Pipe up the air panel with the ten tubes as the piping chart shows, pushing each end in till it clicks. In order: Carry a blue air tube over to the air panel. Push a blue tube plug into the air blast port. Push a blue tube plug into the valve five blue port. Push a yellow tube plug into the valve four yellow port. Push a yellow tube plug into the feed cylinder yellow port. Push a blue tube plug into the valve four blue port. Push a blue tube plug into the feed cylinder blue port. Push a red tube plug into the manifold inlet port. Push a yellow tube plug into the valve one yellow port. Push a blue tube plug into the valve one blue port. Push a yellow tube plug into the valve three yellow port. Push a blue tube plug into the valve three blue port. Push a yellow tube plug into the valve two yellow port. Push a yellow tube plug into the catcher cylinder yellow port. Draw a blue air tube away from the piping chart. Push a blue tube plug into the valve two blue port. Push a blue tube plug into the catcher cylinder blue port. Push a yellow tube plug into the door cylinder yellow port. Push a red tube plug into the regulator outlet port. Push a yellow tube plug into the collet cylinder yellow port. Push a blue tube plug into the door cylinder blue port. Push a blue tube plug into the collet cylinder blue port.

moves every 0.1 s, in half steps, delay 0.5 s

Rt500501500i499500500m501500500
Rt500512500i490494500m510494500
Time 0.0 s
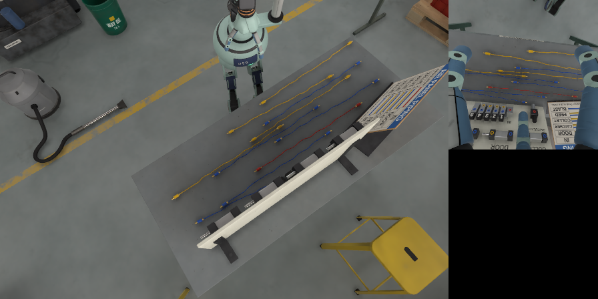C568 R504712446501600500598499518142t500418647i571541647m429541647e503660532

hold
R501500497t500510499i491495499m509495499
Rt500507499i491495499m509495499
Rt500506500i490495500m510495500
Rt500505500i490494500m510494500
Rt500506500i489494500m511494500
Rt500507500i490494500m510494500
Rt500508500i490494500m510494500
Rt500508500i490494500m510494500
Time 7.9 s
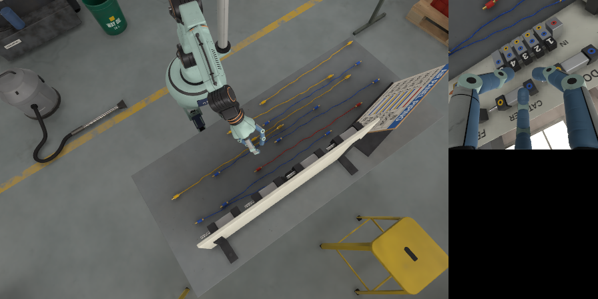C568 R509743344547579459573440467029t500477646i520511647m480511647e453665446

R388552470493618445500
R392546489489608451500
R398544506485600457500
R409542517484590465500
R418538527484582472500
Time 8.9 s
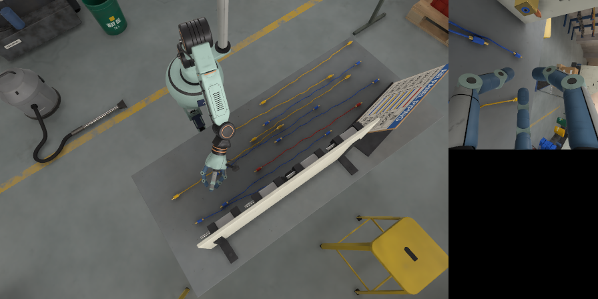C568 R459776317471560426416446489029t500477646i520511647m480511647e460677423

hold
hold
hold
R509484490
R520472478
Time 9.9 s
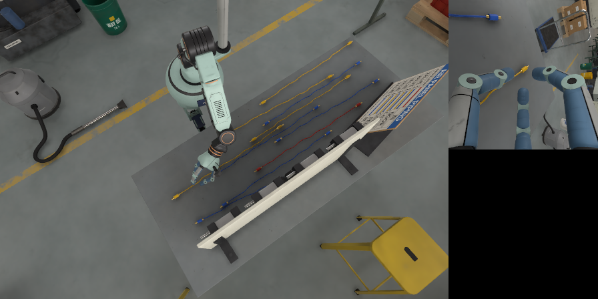C568 R446780324445559440416460537029t500477646i520511647m480511647e462681418

R518572460
R502564476
R495548485
R495526493
R497508497
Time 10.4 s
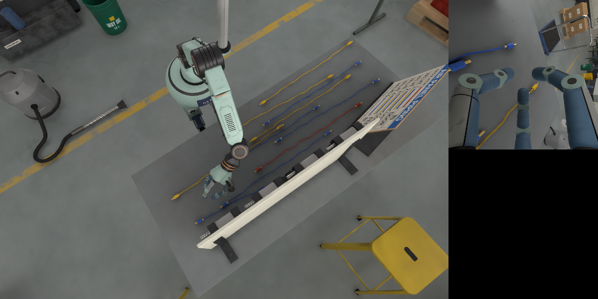C568 R459784308445559441416459537029t500477646i520511647m480511647e468691410

hold
hold
R490502489t500505500i495497500m505497500
R478504474i497498500m503498500
R470508462t500503499i494497498m506497498
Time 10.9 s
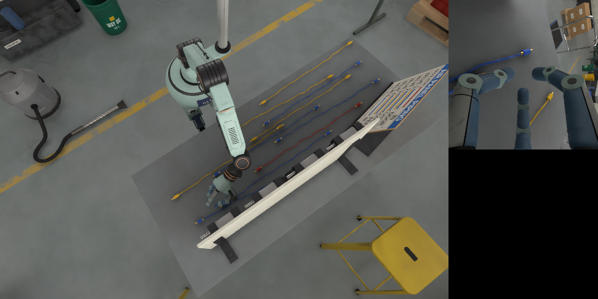C568 R460796302445559440416460537029t500477646i520511647m480511647e471703401

R465512455t500503500i496498500m504498500
R459520451500498500500t500504500i496498500m504498500
R459524451t500503501m503498501
R466528459t500504500i497498500m504498500
R475532471t500500501i500499500m501499500
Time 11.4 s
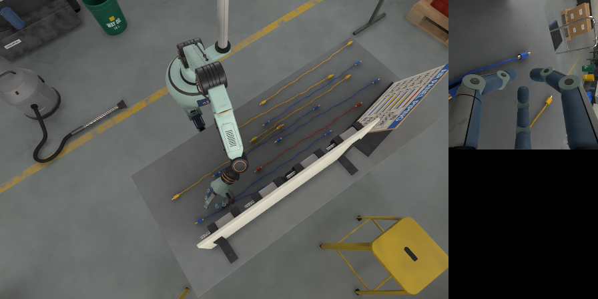C568 R456797299445559440416460537022t500481646i517510647m483510647e470705400

R488528483t500503499i495497498m505497498
R495522491t500502500i498499500m501499500
R497512499t500503498i496498498m504498498
R496508501t500504498i495497497m505495497
R485506499t500504498i494497497m507494496
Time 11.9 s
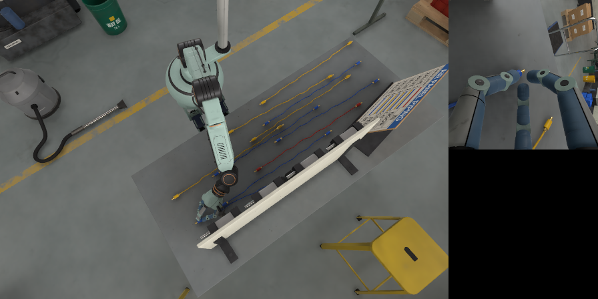C568 R446803287446559440416460536011t500486646i512507646m489507647e465714393

R469504496t500504498i495497497m508493495
R458504496t500504499i496498498m508493495
R454504497t500504498i496497497m508493494
R454504497
R463502496m507493495
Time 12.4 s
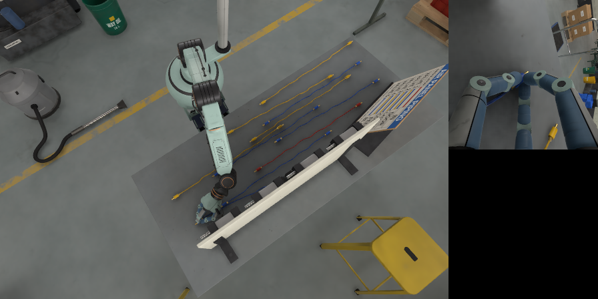C568 R445806285446559440416460536004t500489645i507504644m491507646e464718390

R482486502t500500499i500501499m502496497
R500472513t500493501i508506502m493501500
R521468529t500488503i513509504m487506502
R533476539t500489503i512508504
R532488537
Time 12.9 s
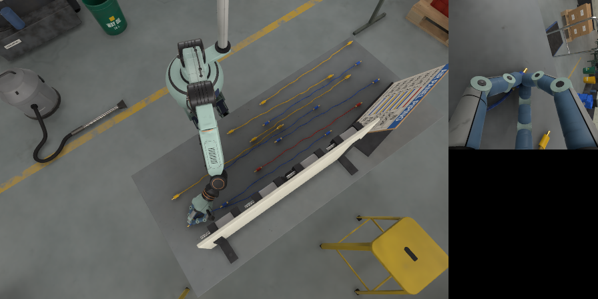C568 R435806284446559440416460536001t500490644i505502643m494507645e459717390

R525498529t500497500
R512500515
R504500505
hold
hold
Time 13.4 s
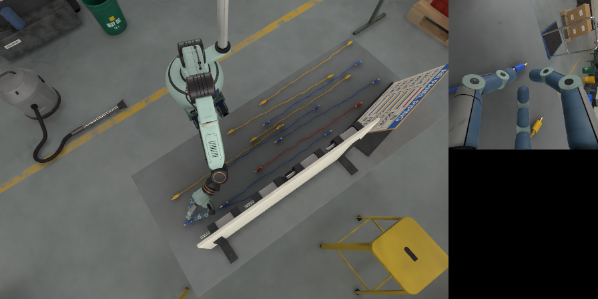C568 R438800290446559439416460536025t500479647i517510646m483510646e460710393

R492502490500504500500
R484504480500510500500
R483506476500516500500
R486506477500520500500
R489506481500524500500
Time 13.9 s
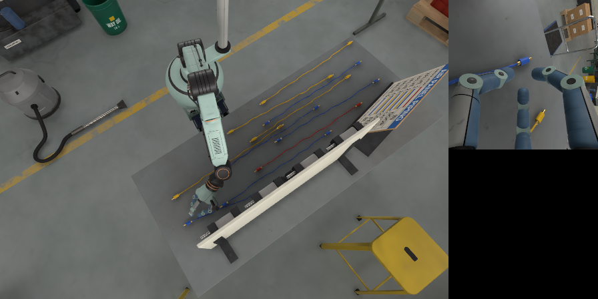C568 R440800293446559440416460536029t500477646i519511647m481511646e462707395

R489508481500528500500
R490508482499528503500
R490510484499526503500
R490518484500520500500
R490524484500514500500
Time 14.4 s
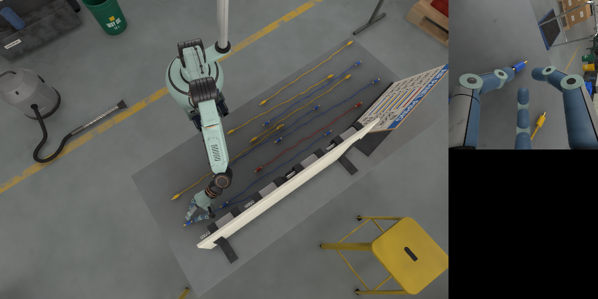C568 R437802288439559448421460547029t500477646i519511647m481511646e461714391

R492526488
R495524493t500506500i494497500m505497500
R496522499t500509501i490494500m510494500
R496522499t500508502
R496518499t500498501i495497497m501496499
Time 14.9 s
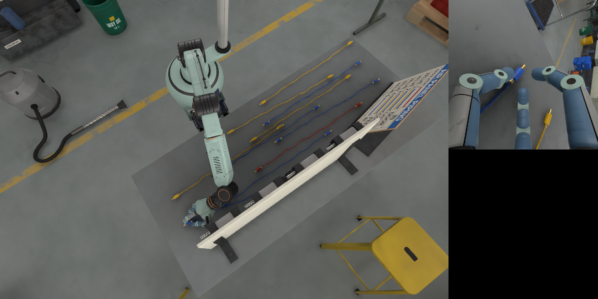C568 R434805284428559463434459563029t500477646i519511647m481511646e462732385

Rt500497499i495497495m504491495
Rt500499498i493496494m507489492
Rm506490495
R498512501t500502501m506490496
R498510501
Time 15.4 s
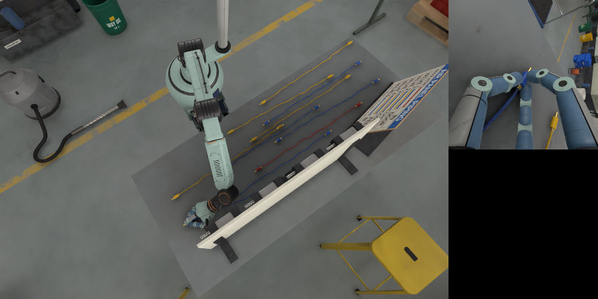C568 R433808283428558463435460565009t500491645i511506647m489512647e462739384

R498508501
hold
Rm507489494
R496508501
R496504501
R496498501
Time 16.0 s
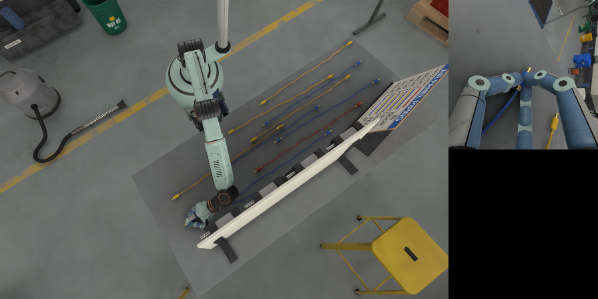C568 R433808283427558464435460565007t500490643i508504643m490511645e462739384

R498490501t500502499i497499499m506489495
R500482500
R503468501t500503498i503503503m502493498
R505456502i504503503
R507450502t500505498i501500501
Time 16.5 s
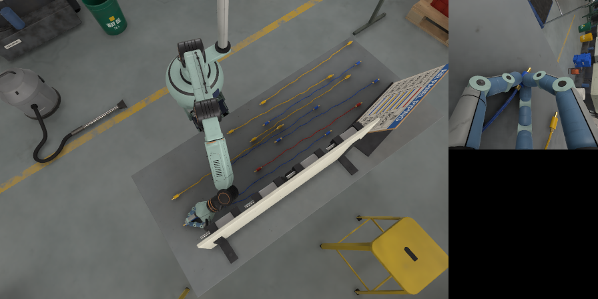C568 R433808283427559464435460564006t500489644i506504642m490510645e462739384

R505456502t500503499i502500501m500497500
R503474501i501500500
hold
R500500500t500504498i499500500m502496498
hold
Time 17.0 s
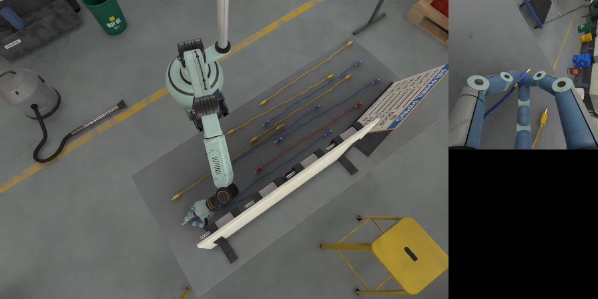C568 R433800283428559464435459564008t500486645i507505644m489508645e462733385

R498496501
R497486503498496505500
R491474505493492511500
R486460507491488516500
R484450508488484519500
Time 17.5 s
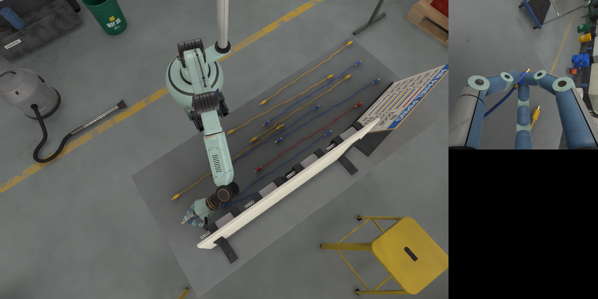C568 R434795283428559464435459564009t500486645i508505644m488508646e462730386

R484446508488482519500t500502499i501500500
R484446508488482519500m503497499
R483442506486482520500
R483440506484482521500t500503499
R485436505484482521500
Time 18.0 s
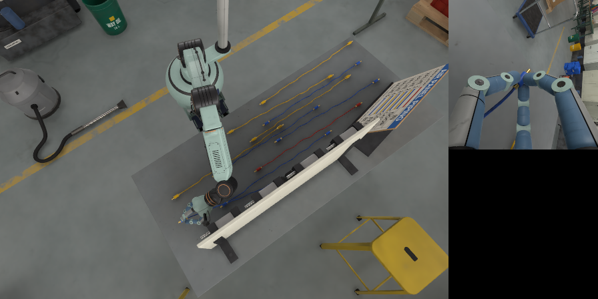C568 R432788285425550456435457562008t500487645i507504644m487508646e462722388

R489432504483484519500
R491426503483484517500
R492422501483482517500
R494420500483484517500
R496418499483484517500
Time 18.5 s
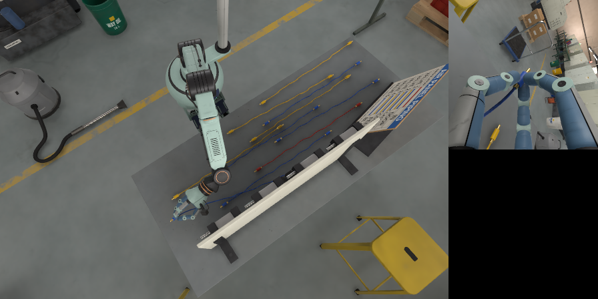C568 R427772286427529438433452557009t500487645i508504644m488508647e460707395

R499418498482484515500
R499422496483486512500
R499430496485488512500
R499446498488490508500
R499470498493494505500
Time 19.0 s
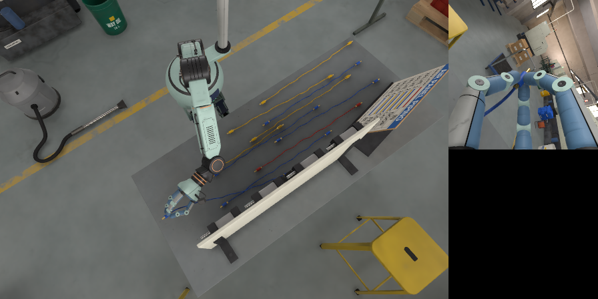C568 R425751286435507425432450554009t500487645i508504644m488508647e457696402

hold
hold
hold
hold
hold
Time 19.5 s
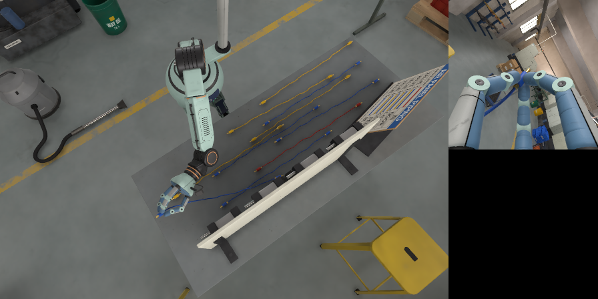C568 R425732286444490418431450553009t500487645i508504644m488508647e453689407

hold
Rm503498498
R500484500498496501500
R499456498495488504500
R497432497491484505500
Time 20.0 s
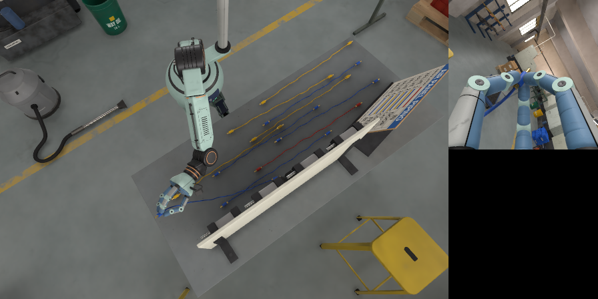C568 R425732286444490418431450553009t500487645i508504644m488508647e453689407

R497422497491482505500
R497422497491480505500
R497416497489478504500m501497499
R494414496489478504500
R496414495491478503500
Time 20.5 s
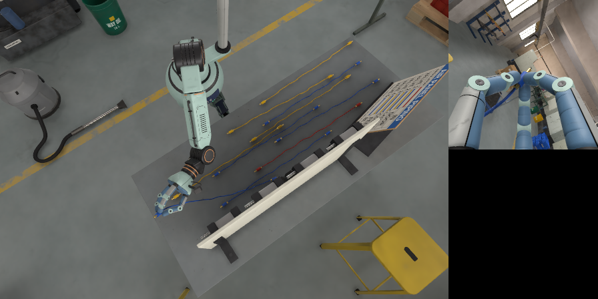C568 R425725285449487415429450550008t500487645i508504644m488509646e452687409

R494416496491476503500
R495418498491476503500
R495424498492478503500t500503499i499500500m503497499
R495428498494478502500t500502499i500500501m502497499
R493430498494478502500t500503499i499500500m503497499
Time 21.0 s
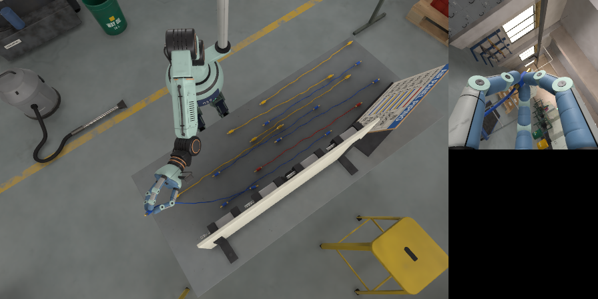C568 R424703284466476409423452541009t500487645i508504644m488509646e447679417

R494434500496480499500t500502499i501500500m502497499
R494438500496480499500i500499500
R495440498496480501500m503497499
R493446498496482501500
R494452500497484499500
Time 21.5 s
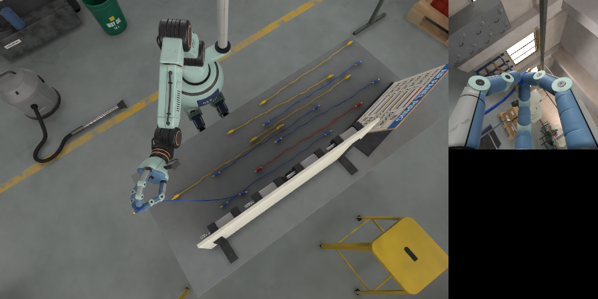C568 R423681283486469406417452528009t500487645i508505645m488509646e443674423

R496454499497484499500
R496458499498484501500
R496464499498486501500
R496466499497488499500
R497470499497490499500
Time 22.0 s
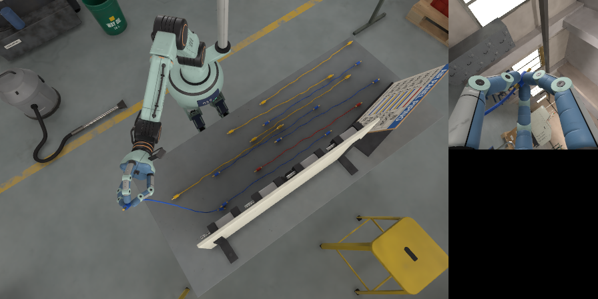C568 R422665283502466406413453515008t500487645i508504645m488509647e439673425

R497474499498492501500
R496476499498492501500
R497480499498492501500
R498486501
hold
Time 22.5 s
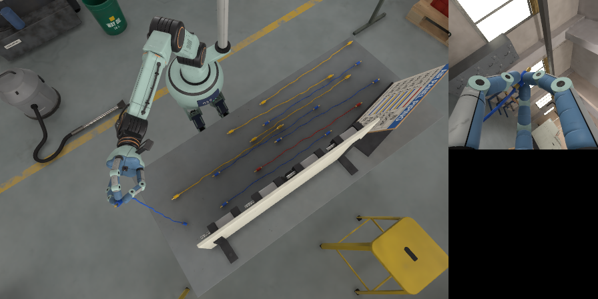C568 R421654283514464408411454505008t500487645i508504645m489509647e436674424

hold
hold
hold
hold
hold
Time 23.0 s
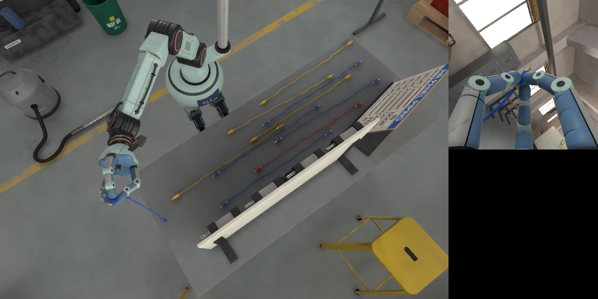C568 R421649283519463409412453501008t500487645i508504645m489509647e434675422

hold
hold
hold
hold
hold
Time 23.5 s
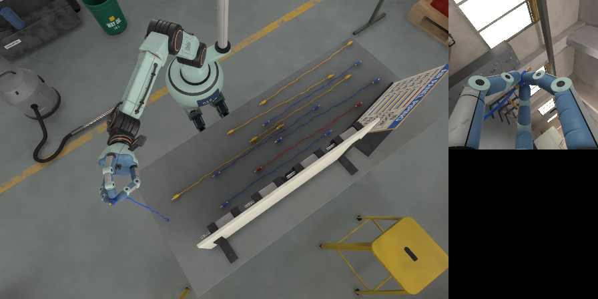C568 R421649283519462409412453501008t500487645i508504645m489509647e434675423

hold
hold
hold
hold
hold
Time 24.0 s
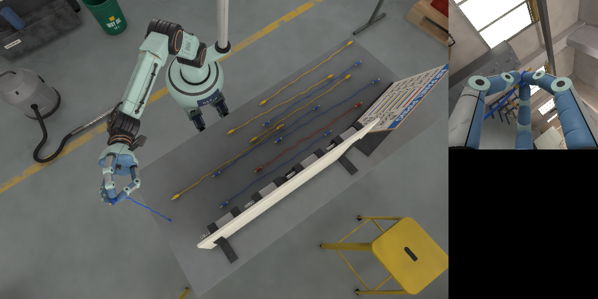C568 R421649283519462409412453501008t500487645i508504645m489509647e434675423

hold
hold
hold
hold
hold
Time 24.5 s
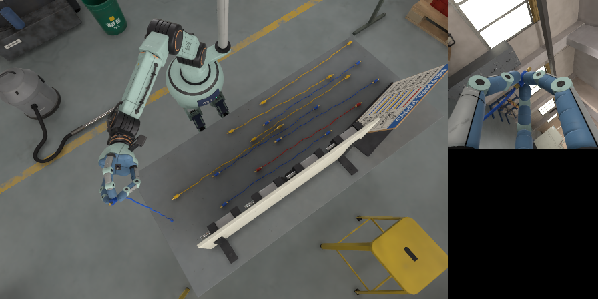C568 R421649283519462409412453501008t500487645i508504645m489509647e434675423

hold
hold
hold
hold
hold
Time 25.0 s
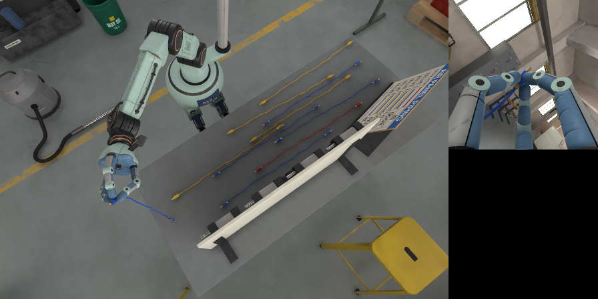C568 R421649283519462409412453501008t500487645i508504645m489509647e434675423

Rt500503499m502496499
hold
hold
hold
hold
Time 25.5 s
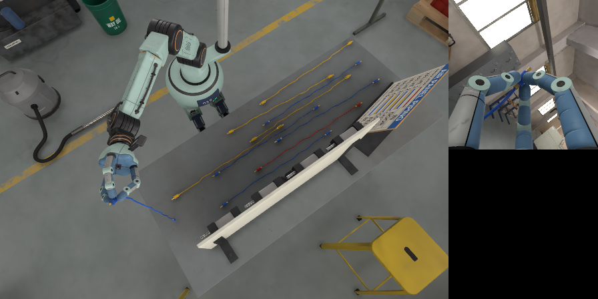C568 R421649283519462409412453501008t500487645i508504645m489509647e434675423

hold
hold
hold
hold
hold
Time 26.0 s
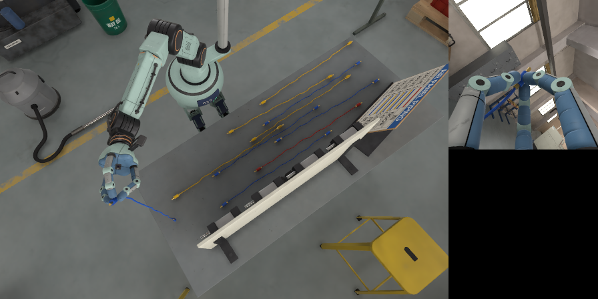C568 R421649283519462409412453501008t500487645i508504645m488509647e434675423

hold
hold
hold
hold
hold
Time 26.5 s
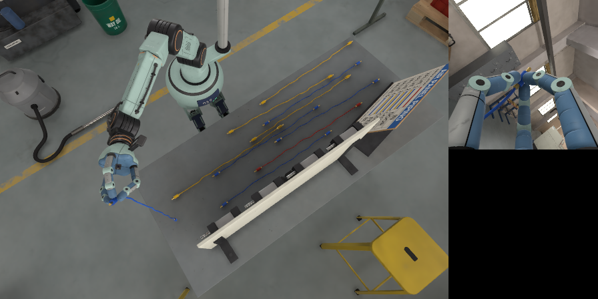C568 R421649283519462409412453501008t500487645i508504645m488509647e434675423

hold
hold
hold
hold
hold
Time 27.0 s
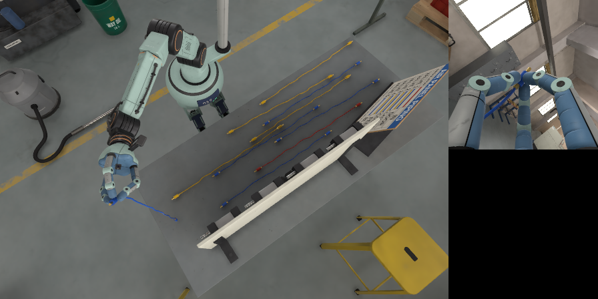C568 R421649283519462409412453501008t500487645i508504645m488509647e434675423

R511516507500498500500
R522534514
R535544526502494499500
R546550535502492499500
R555552542504492501500
R560552545507490502500t500504498i498500499m504496497
R561550546510490503500i497499498m505495496
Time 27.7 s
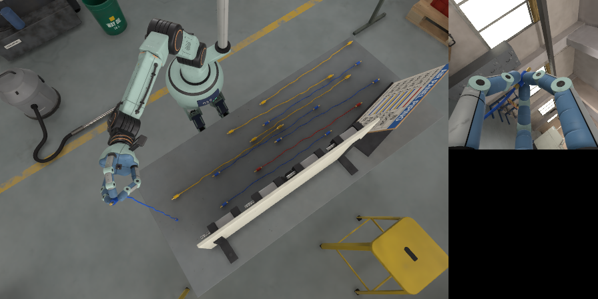C568 R422651283520463409412453500008t500487645i508504645m488509647e434674423

R561550546510490503500t500505498m506495496
R561552546510490503500t500506498i497498499m506494497
R558554543510490505500i497498499m506494497
R558558543510490505500t500506497
R555558542510492505500m506493496
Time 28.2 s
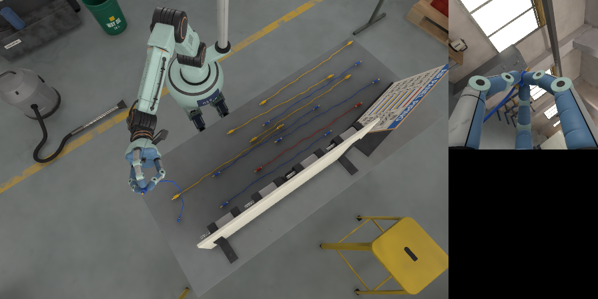C568 R434664293525465410412453493008t500487645i507504645m488509647e439670431

R554560540512492504500
R554560540514492504500
R552562539514492504500
R550564540514492504500
R549566538514494504500
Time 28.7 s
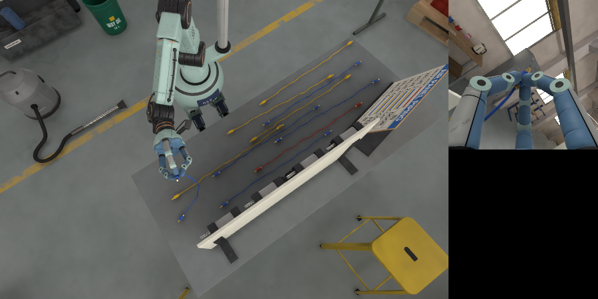C568 R450679305533474409414452482005t500488646i505503644m489509647e444665441

R547566537514494504500
R545568537516492503500i499499499
R541570539518492502500
R539572537518492502500
R537574538518494504500
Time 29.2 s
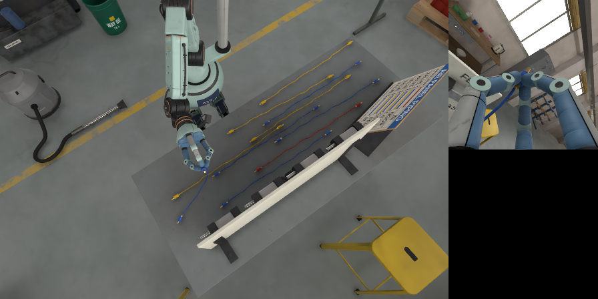C568 R465696316540486409417452471005t500488645i505503644m489509647e446663448

R532576536518494504500i501499500m504493497
R529576534518492504500i500499500m505492496
R528578531519490506500i501499500m504493496
R526580527522492507500t500504498i501500501m503494497
R525582523522492507500i502500501m503494498
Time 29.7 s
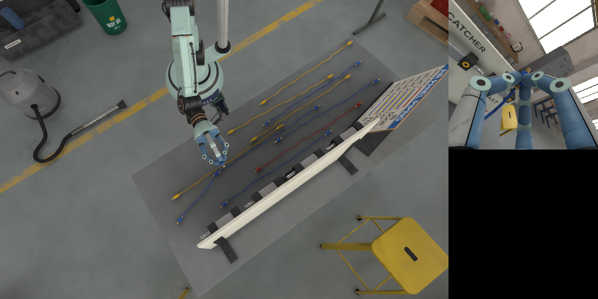C568 R477716326545500411420455460005t500488645i505503643m489509647e448663450

R526586519522492509500t500503498i502501501m502494498
R525584510523492511500t500502499i501502500m501495499
R526586501524492513500
R527584493524492513500t500503499i499501500m503495498
R531582487524492515500t500504498i498499499m504495497
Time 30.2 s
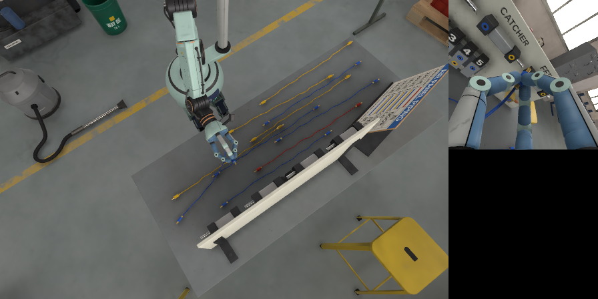C568 R485737335550517415425460447006t500488645i506502644m489509646e449664447

R534580475522492515500t500505498m505495497
R537572466520494514500t500506497i497498498m506495496
R539560454517496511500i497498498m506494496
R541548447512496509500t500506497m507493496
R534532452506498504500
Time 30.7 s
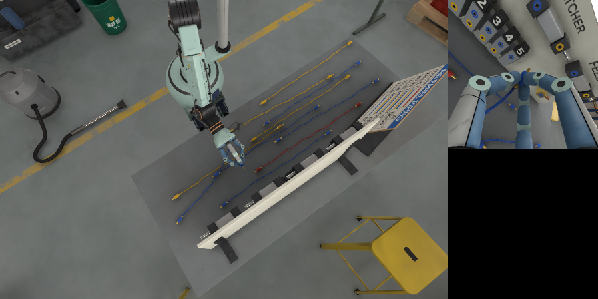C568 R492761337553539425433465434008t500487646i507504644m488508647e452668436

R527520461503500501500
R515508478
Ri500499500m504494497
R500498500500500500500t500504498i501500501m503495498
hold
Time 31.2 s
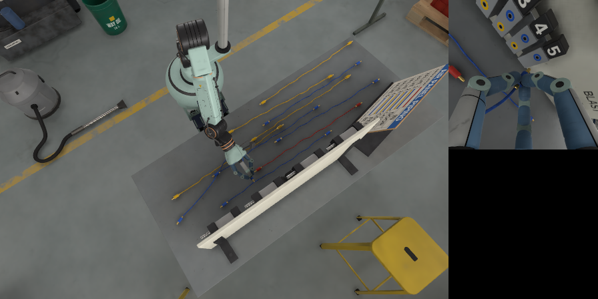C568 R502780326551557436441470425005t500488645i505503643m489509646e458678421

Rt500503499i502501502m502496499
Rt500502499i502502501
hold
hold
hold
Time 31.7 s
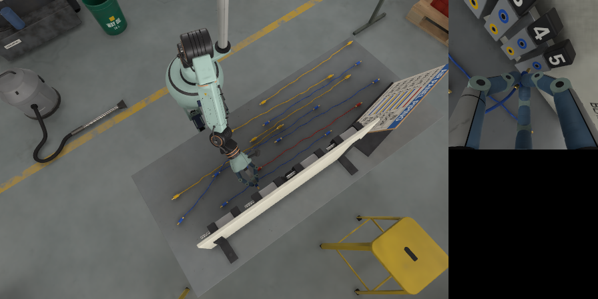C568 R506782321551558437441471425005t500488645i505503643m489509646e460682417

hold
hold
R500494489503500501500
R503490480505500502500
R503494480503500503500
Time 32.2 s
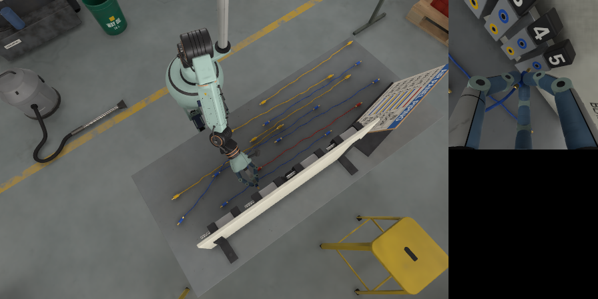C568 R506782321551558437441470425008t500487646i507504645m488509647e460682417

R504500486
R502504493
R502504495
hold
R501500497
